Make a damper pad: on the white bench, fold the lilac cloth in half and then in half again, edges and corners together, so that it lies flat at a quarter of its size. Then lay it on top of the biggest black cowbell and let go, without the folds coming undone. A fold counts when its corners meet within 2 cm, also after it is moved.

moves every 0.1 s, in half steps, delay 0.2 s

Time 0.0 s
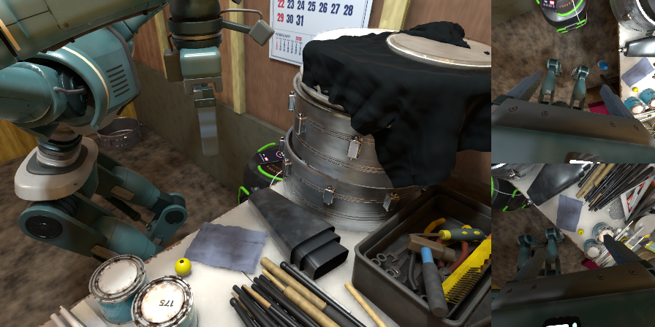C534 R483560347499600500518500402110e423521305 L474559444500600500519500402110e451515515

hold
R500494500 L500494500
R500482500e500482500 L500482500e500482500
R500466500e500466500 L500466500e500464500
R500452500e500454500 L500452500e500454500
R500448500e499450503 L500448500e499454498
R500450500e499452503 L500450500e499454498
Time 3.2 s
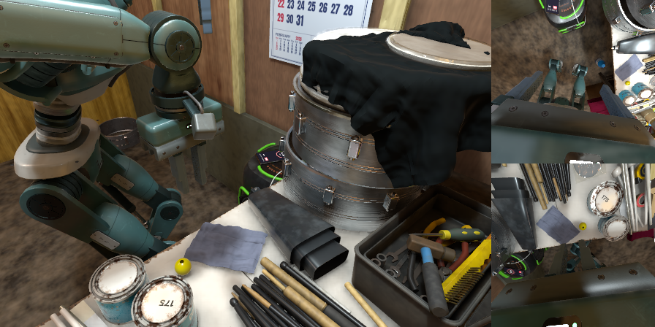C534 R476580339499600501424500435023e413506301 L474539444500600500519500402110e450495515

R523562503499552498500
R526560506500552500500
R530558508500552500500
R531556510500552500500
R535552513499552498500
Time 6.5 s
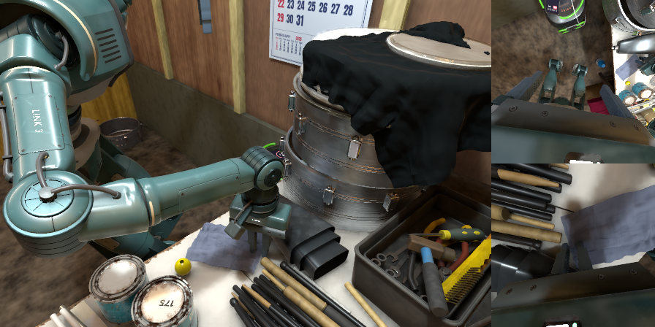C534 R503632350499600500405499533015e441565310 L474539444500600500519500402110e450495515

R500502500500500500497
R500502500500500500497
hold
hold
R496494500501500497500
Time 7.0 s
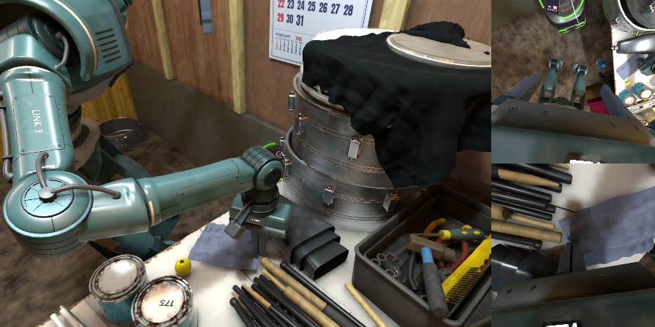C534 R503632350500600500406500533002e440565310 L474539444500600500519500402110e450495515

R490484503500498496500
R482470505497498490500
R473460508493500483500
R462462510491500480500
R452472513492500482500
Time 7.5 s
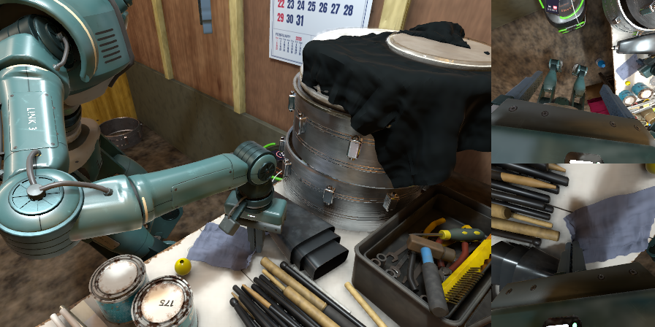C534 R502630351502600500405502532002e438562308 L474539444500600500519500402110e450495515

R447484516496500484500
R445492517498500488500
R445500517498500492500
R449506515
R461510513
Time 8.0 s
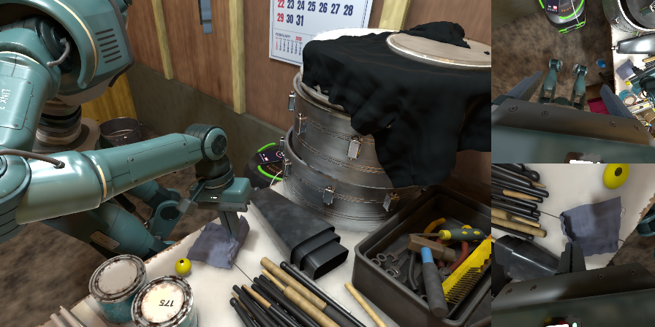C534 R490622354519598494407520532002e431549301 L474539444499600500519500402110e450495515

R476508506
R489504504
hold
hold
R500500500
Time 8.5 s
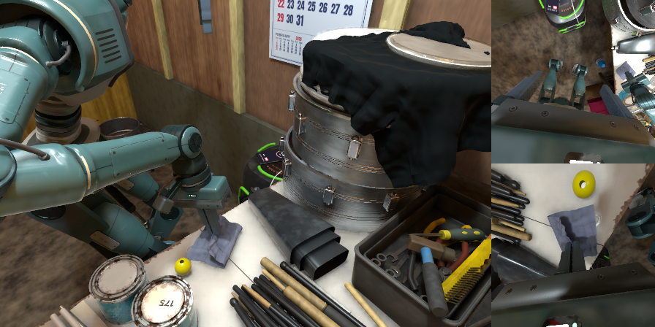C534 R479624357521598494408522532002e430546300 L474539444500600500519500402110e450495515

hold
R494504501
R488508502498502501500
R480514505498504501500
R476518506498504501500
R476518506500504500500
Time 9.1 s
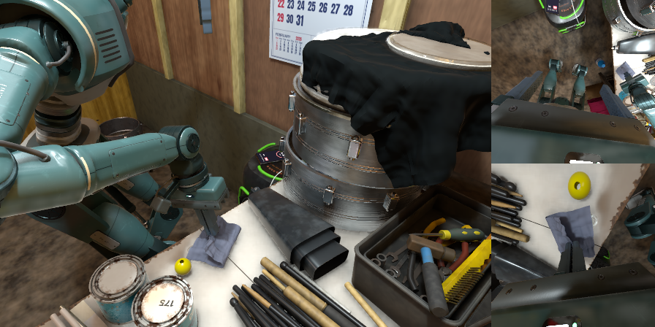C534 R478625357520598493408522533002e430546300 L474539444500600500519500402110e450495515

R484516504
R490510503500502500500
R496504500
hold
hold
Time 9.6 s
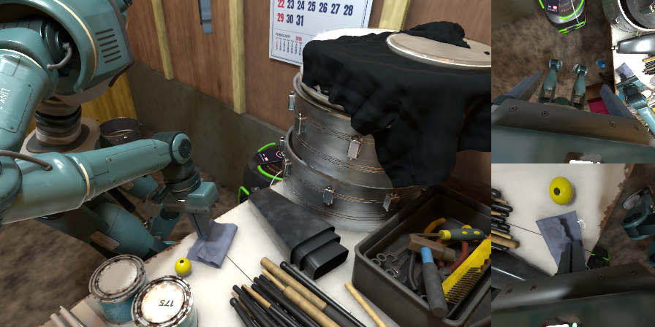C534 R473628359520598492409521535002e429549300 L474539444500600500519500402110e450495515

hold
R502500499499500498522
hold
hold
hold
hold
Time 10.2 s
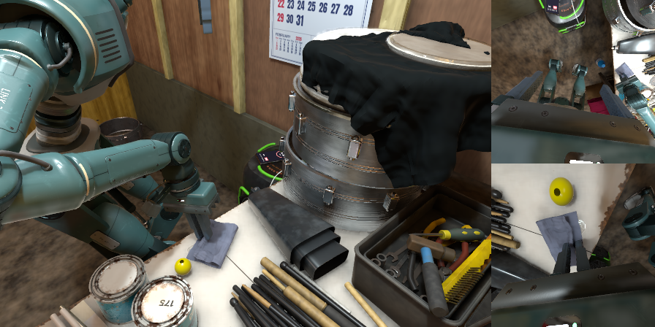C534 R473629358521597492409522535012e429549300 L474539444500600500519500402110e450495515

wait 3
R497500502500498500500
R488498507499494503500
R478492510497484504500
R476484511498464505500
R479478507498446508500
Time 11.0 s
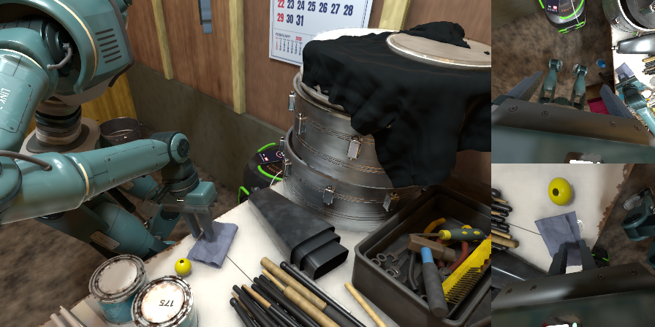C534 R473629359521598492409522534024e429549300 L474539444500600500519500402110e450495515

R491472500496438509500
R505472493494436510500
R513478482494436510500
R512488473497436511500
R512496468497436511500
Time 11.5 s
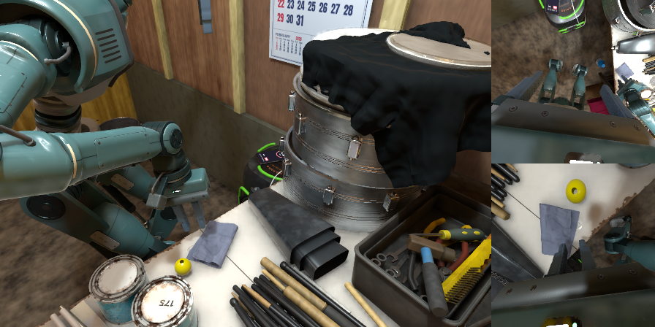C534 R468623360517599497402517493024e429539299 L474539444500600500519500402110e450495515

R511500466496436509500
R509502467496436509500
R509502467494436510500
R511500466494434510500
R509500467496440509500
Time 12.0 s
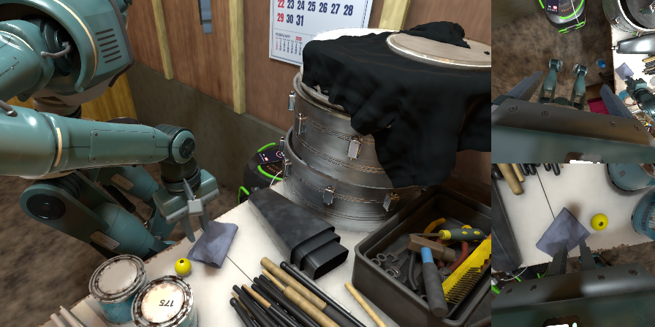C534 R471621352508600501425506435024e428529299 L474539444500600500519500402110e450495515

R508502470498454508500
R507502476498470505500
R504500486
R501500497498496501500
R500500500
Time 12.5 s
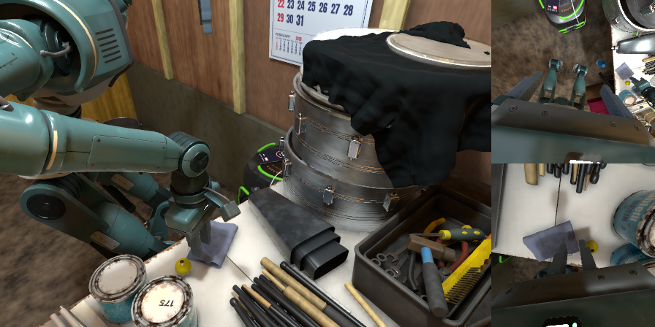C534 R474622344500600500462500407024e428527299 L474539444500600500519500402110e450495515

hold
R502502499
R504510500
R509520500
R512532498502498499500
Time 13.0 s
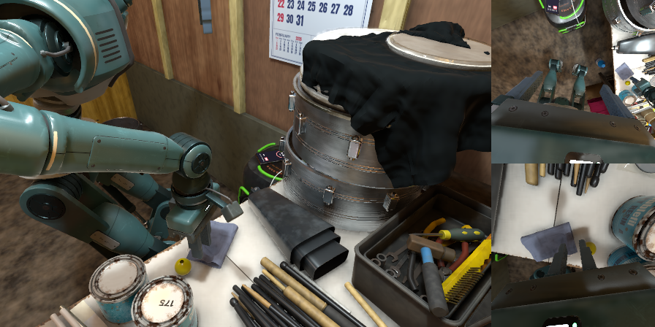C534 R474622343500600499464499407024e428527299 L474539444500600500519500402110e450495515

R512538498
R508534498
R504526500
R502520499
R502514499
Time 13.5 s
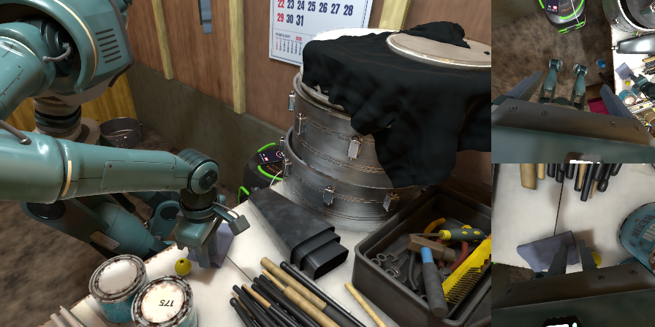C534 R477629343500600500465500406024e429536299 L474539444500600500519500402110e450495515

hold
R500504500
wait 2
R497502502
R490502503
R487502505
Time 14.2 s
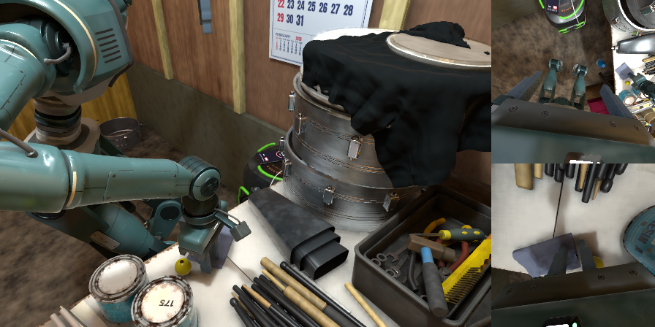C534 R477632343501600500465500406024e429539299 L474539444500600500519500402110e450495515

R487502505
R490502503
hold
hold
hold
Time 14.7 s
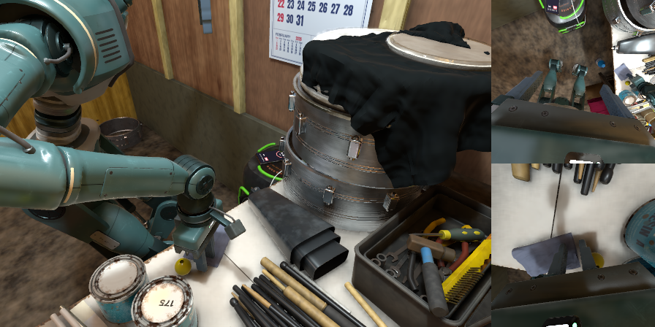C534 R475632344501600500465500406024e429537299 L474539444500600500519500402110e450495515

R505502497500500500497
R515500494
R518494492
R517484493500502500500
R509476500500512500500
R499472507500528500500
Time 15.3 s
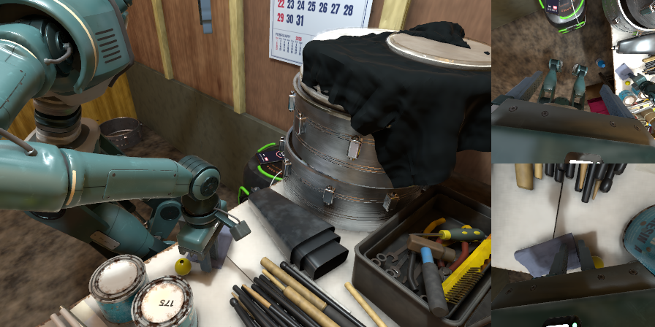C534 R478631343501600500465501407021e429538299 L474539444500600500519500402110e450495515

R492480511500544500500
R491490512500558500500
R491498512500562500500
R492498514502564499500
R490496515502564499500
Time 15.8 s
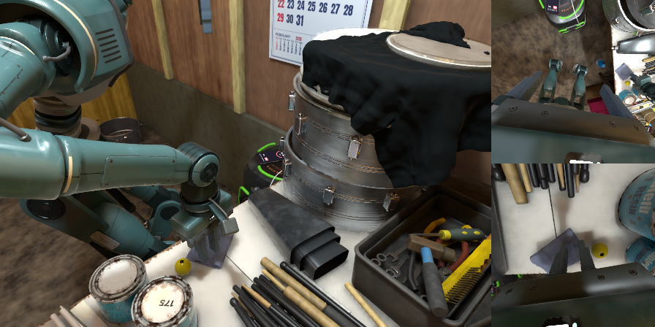C534 R477626345500600500434500425021e429535299 L474539444500600500519500402110e450495515

R489496513500564500500
R491498512500564500500
R492498514502564499500
R492496514502564499500
R489496513500562500500
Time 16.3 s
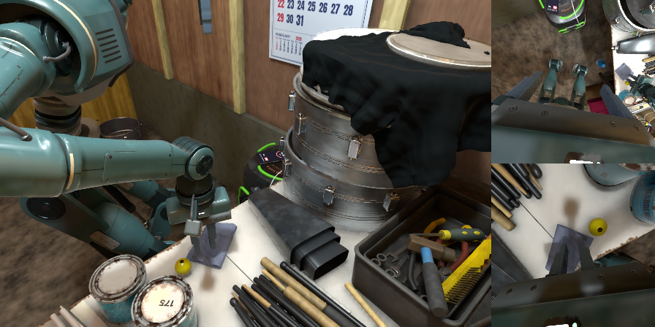C534 R474626348501600500403501475021e429536299 L474539444500600500519500402110e450495515

R490496515500556500500
R492498514500546500500
R495498507500526500500
hold
R500500500
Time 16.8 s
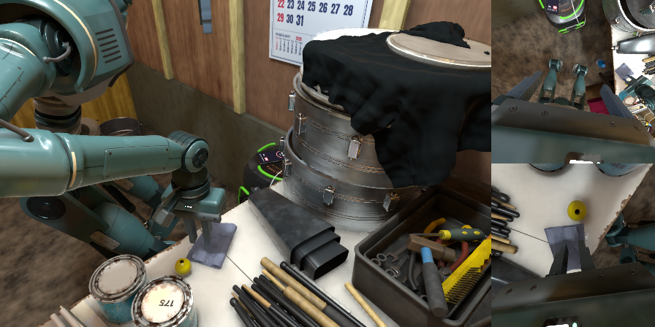C534 R472625352500600500403500523021e429537299 L474539444500600500519500402110e450495515

hold
R500502500
R497508499501500502500
R495518498501500506500
R494524497502500508500
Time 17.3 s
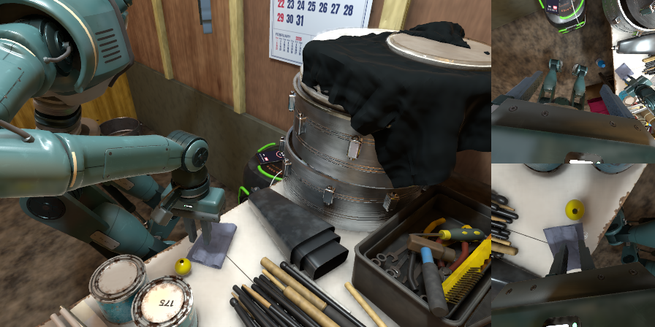C534 R472625352500600500403500524021e429537299 L474539444500600500519500402110e450495515

R495528496502500508500
R497524499
R498518501501500502500
hold
hold
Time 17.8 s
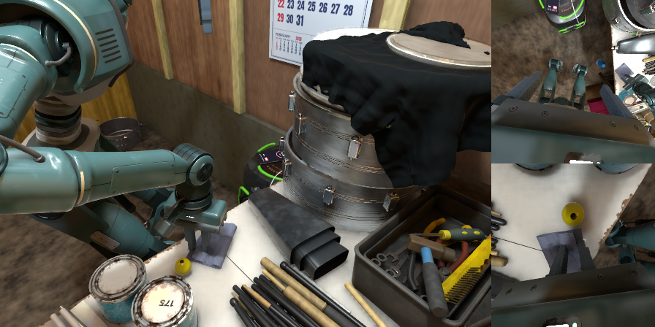C534 R471631351495600501403495524021e429543299 L474539444500600500519500402110e450495515

hold
R503500498500500500492
hold
R504500500
R504500500500500500495
R506500499
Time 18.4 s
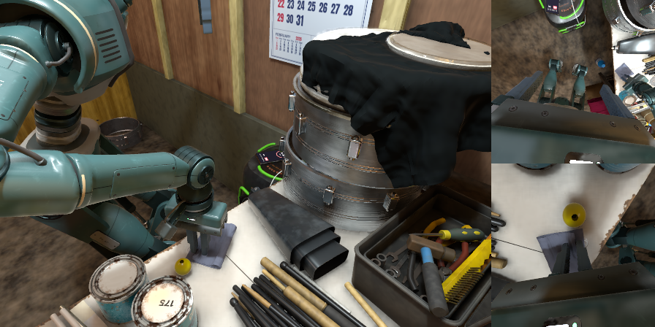C534 R471632351495600501403494524013e429543299 L474539444500600500519500402110e450495515

R504500500500500500497
R504500500
R503500498
R503500498
R503500498500500500497
